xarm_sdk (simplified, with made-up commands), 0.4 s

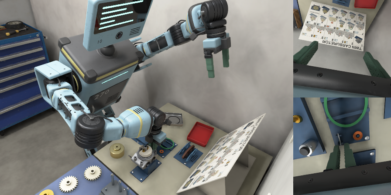R 450 -21 24, 0 0 -100, 100 1 0, 12. L 622 125 473, 32 0 -95, 0 100 0, 110. Base. Camera 894 -598 833, -54 62 -57, 74 67 3
right.set_servo_cartesian([450.0, -21.2, 23.5, -179.8, -0.2, 90.3])
right.set_gripper_position(91)
left.set_servo_cartesian([622.5, 125.3, 472.6, -179.9, 18.7, -179.9])
left.set_gripper_position(850)
base.move(0.0, 0.0, 0.0)

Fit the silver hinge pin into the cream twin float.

right.set_servo_cartesian([449.7, -21.8, 29.6, -179.8, -0.2, 90.3])
right.set_gripper_position(3)
base.move(0.0, -0.1, 0.0)
